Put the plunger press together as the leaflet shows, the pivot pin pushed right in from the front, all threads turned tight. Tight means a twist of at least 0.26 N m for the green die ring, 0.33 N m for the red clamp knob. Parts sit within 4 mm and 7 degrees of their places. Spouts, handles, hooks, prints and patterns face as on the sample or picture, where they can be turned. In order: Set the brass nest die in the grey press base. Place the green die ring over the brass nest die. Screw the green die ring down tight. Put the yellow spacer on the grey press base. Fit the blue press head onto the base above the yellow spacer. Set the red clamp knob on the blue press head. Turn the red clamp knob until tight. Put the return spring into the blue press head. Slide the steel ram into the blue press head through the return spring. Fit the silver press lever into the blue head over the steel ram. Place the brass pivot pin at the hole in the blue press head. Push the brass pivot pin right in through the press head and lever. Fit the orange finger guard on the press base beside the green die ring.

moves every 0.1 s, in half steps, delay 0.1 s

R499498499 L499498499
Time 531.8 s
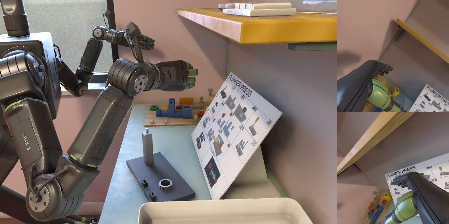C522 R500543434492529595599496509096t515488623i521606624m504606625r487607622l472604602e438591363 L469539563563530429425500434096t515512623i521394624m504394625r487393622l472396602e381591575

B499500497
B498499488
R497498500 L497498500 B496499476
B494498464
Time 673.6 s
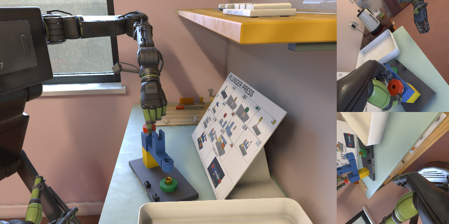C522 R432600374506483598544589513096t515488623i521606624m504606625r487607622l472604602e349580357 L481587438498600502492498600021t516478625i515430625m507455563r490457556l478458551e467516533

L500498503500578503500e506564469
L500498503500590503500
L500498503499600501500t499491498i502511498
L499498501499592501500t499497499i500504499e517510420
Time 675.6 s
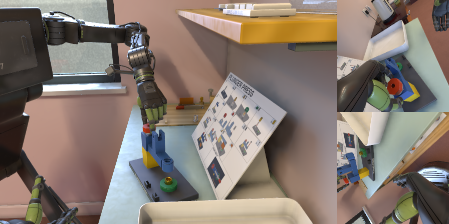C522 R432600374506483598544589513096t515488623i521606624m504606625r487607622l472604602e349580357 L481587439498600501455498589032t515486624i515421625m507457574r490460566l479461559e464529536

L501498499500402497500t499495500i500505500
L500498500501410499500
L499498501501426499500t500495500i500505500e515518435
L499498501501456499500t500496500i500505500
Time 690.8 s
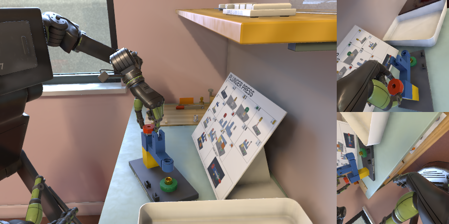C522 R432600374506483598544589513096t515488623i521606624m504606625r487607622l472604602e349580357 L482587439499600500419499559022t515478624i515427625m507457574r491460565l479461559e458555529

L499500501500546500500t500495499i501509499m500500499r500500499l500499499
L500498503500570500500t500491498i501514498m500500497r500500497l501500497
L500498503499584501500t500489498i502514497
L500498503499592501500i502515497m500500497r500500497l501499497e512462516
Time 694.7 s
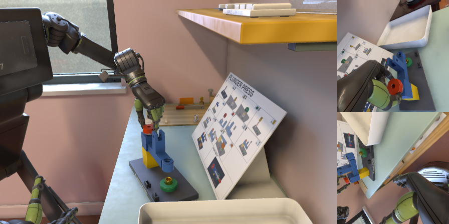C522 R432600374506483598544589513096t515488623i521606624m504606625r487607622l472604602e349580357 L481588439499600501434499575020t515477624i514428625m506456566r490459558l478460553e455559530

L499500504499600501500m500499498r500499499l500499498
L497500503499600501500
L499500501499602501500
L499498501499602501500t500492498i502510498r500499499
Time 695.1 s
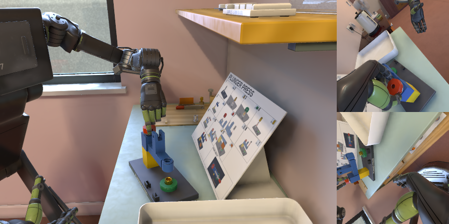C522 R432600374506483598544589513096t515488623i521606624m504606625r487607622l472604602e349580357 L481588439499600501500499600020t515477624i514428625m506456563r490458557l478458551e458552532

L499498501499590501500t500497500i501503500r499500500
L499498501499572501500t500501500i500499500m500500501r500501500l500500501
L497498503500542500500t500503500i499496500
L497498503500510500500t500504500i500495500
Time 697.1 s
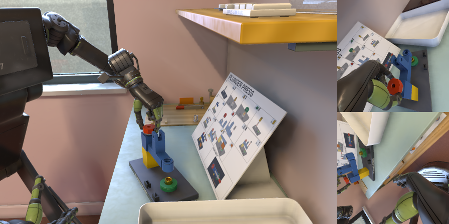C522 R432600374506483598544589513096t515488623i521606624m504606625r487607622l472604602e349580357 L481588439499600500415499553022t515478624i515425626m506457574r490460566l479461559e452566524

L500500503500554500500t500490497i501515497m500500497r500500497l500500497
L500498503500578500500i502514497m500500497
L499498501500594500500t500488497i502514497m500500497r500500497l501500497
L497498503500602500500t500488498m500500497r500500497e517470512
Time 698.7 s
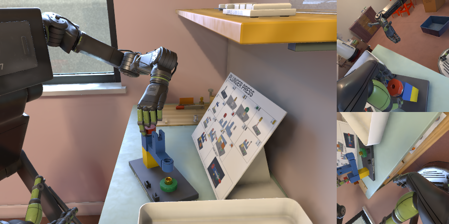C522 R432600374506483598544589513096t515488623i521606624m504606625r487607622l472604602e349580357 L481588439499600501531499595032t515486624i515420625m506457572r491460564l479461558e459555525

L497498500500396500500
L497498500500398500500e480528503
L500498500500398500500t500495500i500505500
L500498500500408500500
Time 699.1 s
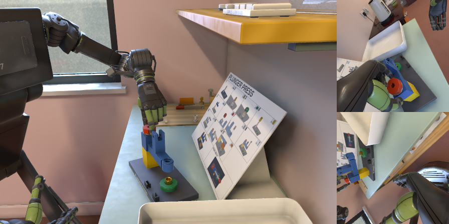C522 R432600375506483598544589513096t515488623i521606624m504606625r487607622l472604602e349580357 L481588439499600501457499590032t515486624i515421625m506457574r491460566l478461560e454559532

L499498501500426500500t500495500i500505500
L499498501500456500500t500496500i500499500
Lt500496500i500499500
L499498501501498499500t500496500
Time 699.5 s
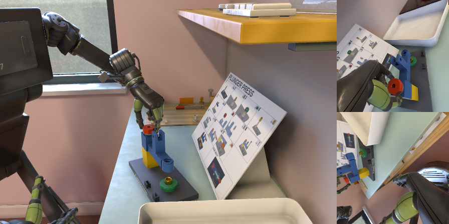C522 R432600374506483598544589513096t515488623i521606624m504606625r487607622l472604602e349580357 L481588439498600500417499555024t515480624i515425625m506457574r491460566l478461560e452565525

Lt500496500
Lt500501500
Lt500497499i500505499l501500499
Lt501492498i501509499m500500497r499500498l501500497
Lt501488497i501512498r500500497
Lm500500497
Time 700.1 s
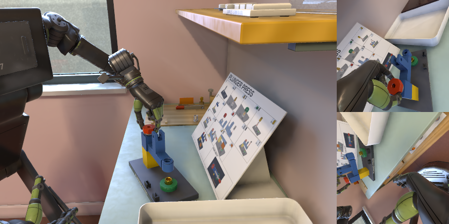C522 R432600374506483598544589513096t515488623i521606624m504606625r487607622l472604602e349580357 L481588439499600500416499555020t515477624i515427625m506457572r490460565l479461558e453565524

Lt500488498i501511498m500500497r500500497l501500497
Lm500500497r500500497
Lm500500497
Lm500500497r500500497l500500498
L500498500500512500500
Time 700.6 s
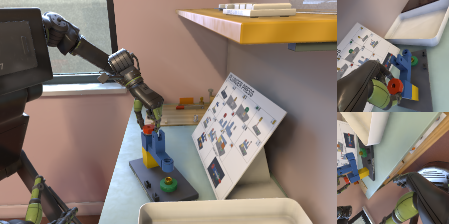C522 R432600374506483598544589513096t515488623i521606624m504606625r487607622l472604602e349580357 L481588439499600500416499555019t515476624i515427625m506457568r491460561l480461555e453565524

L500498500500538500500m500500497r500499497l500500498
L499498501500566500500
L500498503499588501500
L500500503499600501500m500499498r499499499l500499499
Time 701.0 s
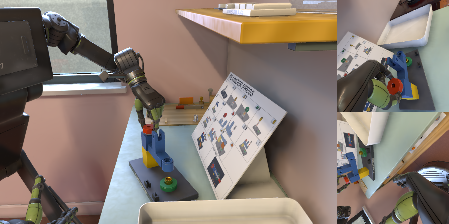C522 R432600374506483598544589513096t515488623i521606624m504606625r487607622l472604602e349580357 L481588439499600501434498575020t515477624i515427625m506457565r491460558l479461553e453562529

L500498500499604501500
L500498500500604500500
L499498499499604501500m500499500r500498499l500499499
L497498500499598501500t500494499i501506499r500499500
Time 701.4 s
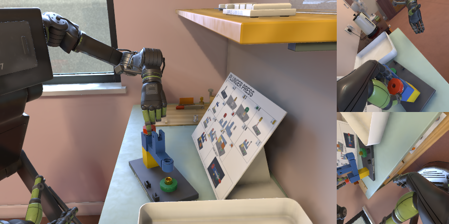C522 R432600375506483598544589513096t515488623i521606624m504606625r487607622l472604602e349580357 L482588439499600501504499600020t516477624i515427625m506456563r490459557l479460552e458555530

L497498500499586501500t500499500i500501500m500501500r500501500l500501500
L497498500500562500500t500502500i500498500m500501500l500501501
L496498501500530500500t499504500i500496500r500501500
L496498501500496500500t498508500i500493500m500500502r500500502l501500502
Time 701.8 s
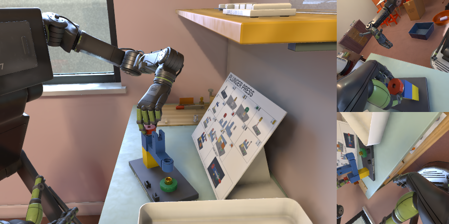C522 R432600374506483598544589513096t515488623i521606624m504606625r487607622l472604602e349580357 L482588439499600500560501580022t517478625i515426625m506456563r490459557l478460551e463552519

L496500501500460500500t498508499i500495500m500500506r500500502l501500503
L499500504501430499500t499505500i500498500m500500508r500500505
L499498504501408499500t500501500m500501507l500501505
L499498501500398500500m500500505
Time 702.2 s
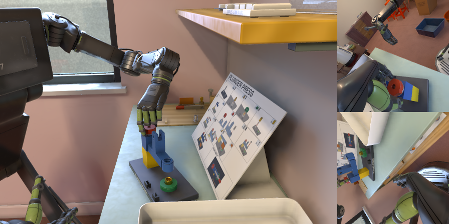C522 R432600374506483598544589513096t515488623i521606624m504606625r487607622l472604602e349580357 L482588439499600501539500592033t515486624i515420625m506456568r490459559l479460554e460553524

L497498500499396501500m500500503r500500502l500501504e467534529
L497498500499396501500r500500502
L497498500500394500500m500500501r500500502e476544484
L500496500501398499500t500495500i500505500r500500503
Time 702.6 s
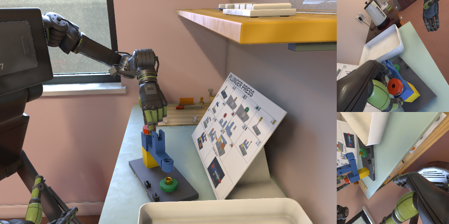C522 R432600375506483598544589513096t515488623i521606624m504606625r487607622l472604602e349580356 L481588439498600501464499593032t515486624i515421625m506457573r490459563l478461559e454559532

L500498500501412499500
L499500501501434499500t500495500i500505500
L497500503500466500500t500496500i500505500
L497498503500490500500t500496500
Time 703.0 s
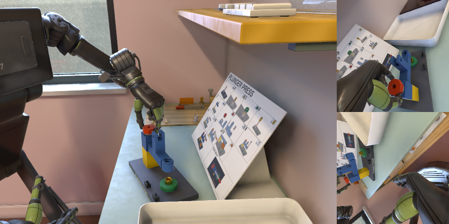C522 R432600374506483598544589513096t515488623i521606624m504606625r487607622l472604602e349580357 L482588439499600500415499553025t515481625i515425625m506457574r490459566l478461559e452566523

Lt500496500i500504500
Lt500495500i500499500
Lt500497499i501503499
L499500501500502500500t500493498i501508498m500500498r500500498l501499499
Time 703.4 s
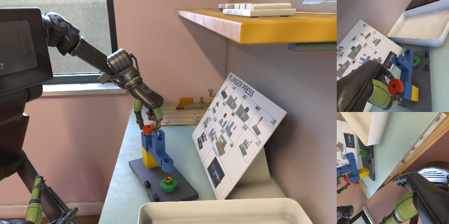C522 R432600374506483598544589513096t515488623i521606624m504606625r487607622l472604602e349580357 L482588439499600500413499549021t515478625i515426625m506457574r490459566l478461559e451567522

L500500500500522500500t500489497i501514497m500500497r500500497l501499497
L499498501500550500500i501513498m500500497
L499498501500578500500m500500497r500500497l501500497
L499498501500594500500m500500497r500500497
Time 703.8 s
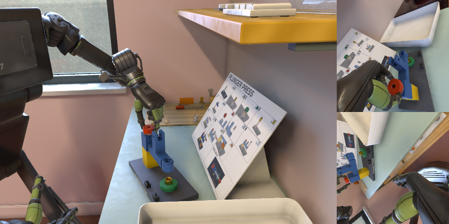C522 R432600374506483598544589513096t515488623i521606624m504606625r487607622l472604602e349580357 L482588439499600501428499570020t515477624i515428625m506457571r490459563l479460557e452565526

L499498501499602501500m500500497l500500498
L499498501499604501500m500500497r500500497l500500498
L499498501499604501500
L499498501499604501500t500491498i502510498m500500498l500500498
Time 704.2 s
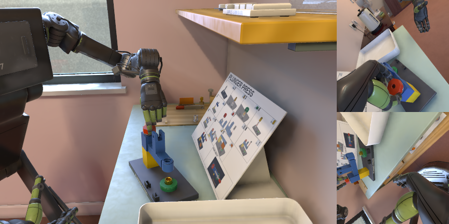C522 R432600374506483598544589513096t515488623i521606624m504606625r487607622l472604602e349580357 L482588439499600501495499600020t516477624i515428625m506457567r490460560l479460554e456557531

L499498501499594501500t500496499i501504499m500500499r500499500l500499500
L497498500500578500500t500501500i500499500m500500501r500500501l500500501
L497498500500548500500t500503500i500497500m500500502
Lt500504500i500495500
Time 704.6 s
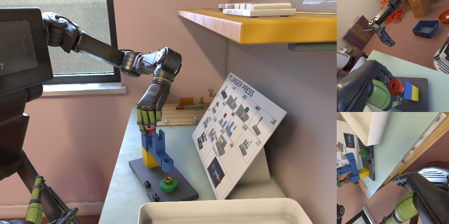C522 R432600374506483598544589513096t515488623i521606624m504606625r487607622l472604602e349580357 L482588439499600500555501583022t516479624i515427625m507457567r491459560l479460554e461554521

L497498503500480500500t499506500i500494500m500500503r500500502l500500502
L497498503501450499500i500496500m500500504l500500504
L499498504501422499500m500500505r500501503
L500498503500406500500r500500502l501501502
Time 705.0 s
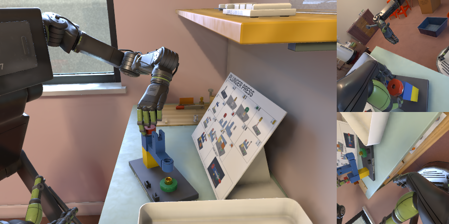C522 R432600374506483598544589513096t515488623i521606624m504606625r487607622l472604602e349580357 L482588439499600501536499593031t516485624i515421625m506457571r491460562l479461557e460554523

L499498501499398499500m500500503r500500502l500500502
L497498500499396499500r500500502e474524522
L497498500500396500500l500500501
L499498499500396500500t500496500i500503500r499500502
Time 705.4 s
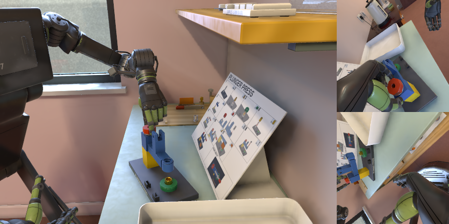C522 R432600375506483598544589513096t515488623i521606624m504606625r487607622l472604602e349580357 L481588439499600501462499593032t515486624i515421625m506457574r491460565l478461559e455557532

L500498500499406499500t500495500i500505500
L499498501500422500500
L499498501501452499500t499496500i500504500
L499500501501482499500t499496500i500504500
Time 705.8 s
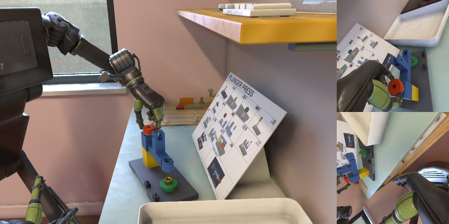C522 R432600374506483598544589513096t515488623i521606624m504606625r487607622l472604602e349580357 L482588439499600499415499552025t515481624i515426625m506457574r490460566l479461560e453565525

Li500504500
L497500503501500501500t501500500i500501500
Lt501497500i501503500m500500499
L499498501t501492499i501508499m500500497r500500497l500500498
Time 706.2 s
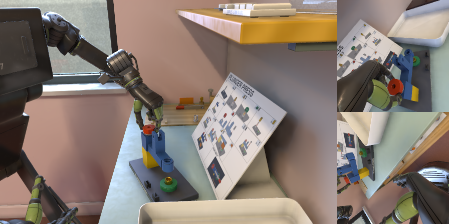C522 R432600374506483598544589513096t515488623i521606624m504606625r487607622l472604602e349580357 L482588439499600500413499549023t515479624i515427625m507457574r490460566l479461560e452566523

L499498501500520500500t500489498i501512498l501500497
L499498501500544500500m500500497
L499500501500566500500t500488497i501513497m500500497r500500497l501499497
L499500501500582500500i502513497m500500497
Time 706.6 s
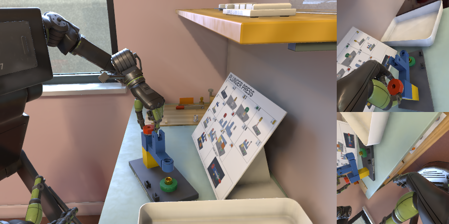C522 R432600374506483598544589513096t515488623i521606624m504606625r487607622l472604602e349580357 L482588439499600501425499567020t515478624i515428625m507457571r490460563l479461557e453564526

L499498501499588501500m500500497r500500497l500500498
L499498501499588501500t500488498m500500497r500499497l500500498
L499498501499590501500
L499498501500590500500m500500497r500499497l500499498
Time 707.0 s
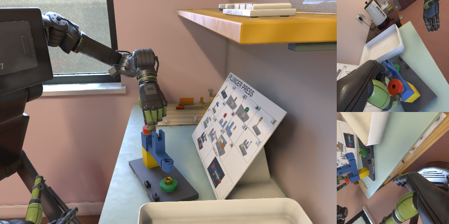C522 R432600374506483598544589513096t515488623i521606624m504606625r487607622l472604602e349580357 L482588439499600501481499598020t515478624i515429625m507457567r490460559l479460554e455557532

L499498501500590500500
L499498501500590500500t500490498i501511498l500500498
L499498501499580501500t500496499i500505499m500500501r500500501l501500500
L499498501499566501500t500501500i500499500l500500501
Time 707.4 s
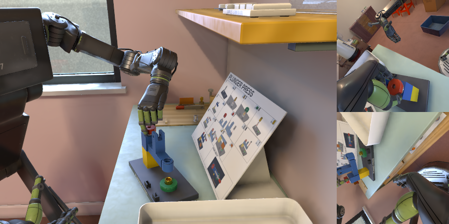C522 R432600374506483598544589513096t515488623i521606624m504606625r487607622l472604602e349580357 L482588439499600501546500589020t516478624i515428625m507457565r490459557l478460552e461553524

L497498503500542500500t500503500i501497500
L497498503500514497500t500504500i501495500
L499500501499480499500t499507500i500494500m500500504r500500502l500500502
L499498501500448500500m500500506r500502503
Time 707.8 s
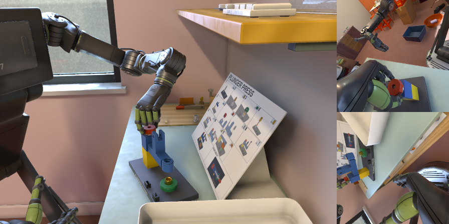C522 R432600374506483598544589513096t515488623i521606624m504606625r487607622l472604602e349580357 L482588439499600500564500576026t516481624i515424625m507457566r490459559l478459553e463552517

L497498503500422500500t499503500i500498500m500500506r500502503l501502503
L499498504501406499500m500500504r500501503l501502503
L499498501500400500500m500500503l501501504
L497498500499398499500r500500502
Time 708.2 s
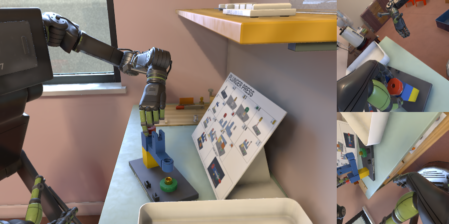C522 R432600375506483598544589513096t515488623i521606624m504606625r487607622l472604602e349580357 L482588439499600502510499600032t515486624i515421625m507457573r490461563l479461557e459554528

L497498500499400499500r500500502
L497498500500400500500t500499500i500501500r500499503l500500501
L500498500500408500500t500495500i500505500
L500498500499420499500
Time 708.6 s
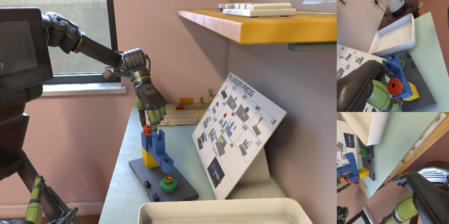C522 R432600374506483598544589513096t515488623i521606624m504606625r487607622l472604602e349580357 L481588439498600501440498580031t515485624i515422625m507457574r490461565l479461559e455558532

L499498501500446500500t500495500i500505500
L499498501500476500500t500496500i500504500
Lt500496500i500504500
Lt500496500i500499500
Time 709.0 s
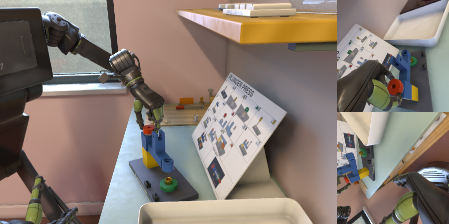C522 R432600374506483598544589513096t515488623i521606624m504606625r487607622l472604602e349580357 L482588439499600500417499556023t515479624i515427625m507457574r490460566l479461559e454562526

Lt500500499i500501500
Lt500496499i500506499m500500499r500500499
L499498501500506500500t500492498i501512498m500500497r500500497l501500498
L499498501500530500500t500488498i501513497
L499498501500558500500t501489498m500500497r500500497l501500497
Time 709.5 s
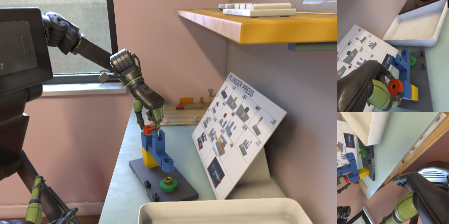C522 R432600374506483598544589513096t515488623i521606624m504606625r487607622l472604602e349580357 L482588439499600500420499560020t515478624i515428625m507457572r490460564l479461558e454562526

L499498501500582500500t501488498m500500497r500500497l501500497
L500498503500596500500i502512498m500500497r500500497
L500498503499600501500t500489498m500500497r500500497l500500498e514474503
L499498501499600501500m500500497r500500497l500500498
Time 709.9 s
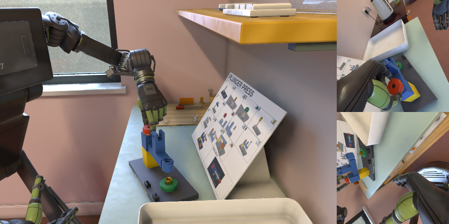C522 R432600375506483598544589513096t515488623i521606624m504606625r487607622l472604602e349580357 L482588439499600501471498596020t516477624i515428625m507457569r490460561l480461555e456556533

L499498501499602501500
L499498501500602500500t499492498i501510498m500500498l500500499
L497498500500590500500t500497500i501503500m500500501r500500501
L497498500499572501500t500501500i500499500l500500501
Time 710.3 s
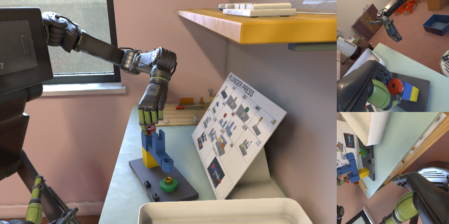C522 R432600374506483598544589513096t515488623i521606624m504606625r487607622l472604602e349580357 L482588439499600501543500590020t516477624i515428625m507457566r491461559l479461553e460552525

L497498500499542501500t500503500i500496500
L499498501499510499500t500504500i500495500
L499498501500474497500t499507500i500494500m500500503r500500502l500500502
L499498501501444499500i500497500m500500505
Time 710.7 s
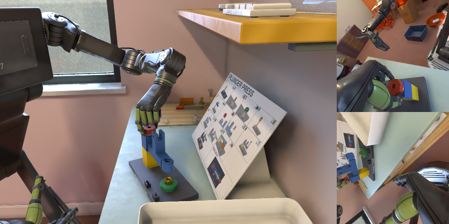C522 R432600374506483598544589513096t515488623i521606624m504606625r487607622l472604602e349580357 L482588439499600500562501578026t516481624i515423625m507457567r491461560l479461554e463551518

L499500504500420500500t499503500m500500505r500500502
L499498504500404500500m500500504r500500502l500500502
L497498503499398499500
L497498500499400499500r500500502
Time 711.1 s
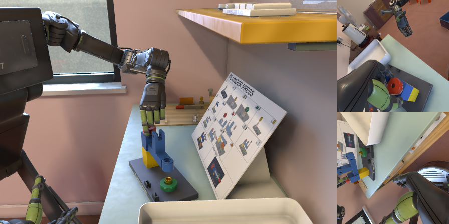C522 R432600375506483598544589513096t515488623i521606624m504606625r487607622l472604602e349580357 L482588439499600501505499600031t515485624i515421625m507457573r491461563l478461557e459553529

L497498500500400500500l501500502
L499498499500400500500t500496500i500504500r499499503
L499496499499410499500t500495500i500505500l500500502
L500498500500424500500t500495500i500505500
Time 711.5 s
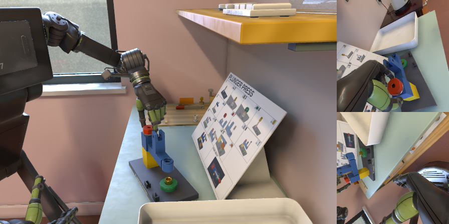C522 R432600374506483598544589513096t515488623i521606624m504606625r487607622l472604602e349580357 L481588439499600500436499577029t515484624i515423625m507457574r490460565l479461559e455557532

L499498501500452500500t499496500i500505500
L499498501t499496500i500505500
Lt500496500i500501500
Lt500501500i500502500
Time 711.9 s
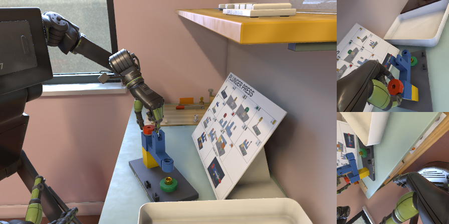C522 R432600374506483598544589513096t515488623i521606624m504606625r487607622l472604602e349580357 L482588439499600500417499556022t515479624i515427626m507457574r490460566l478461560e454561526

Lt501496499i501506499r500500499l501500499
Lt500491498i501511498m500500497r500500497l501500497
L499500501500510500500t501488498i502514497
L499498501500536500500m500500497r500500497
L497498503500564500500t501488498i502513497m500500497r500500497l501499497
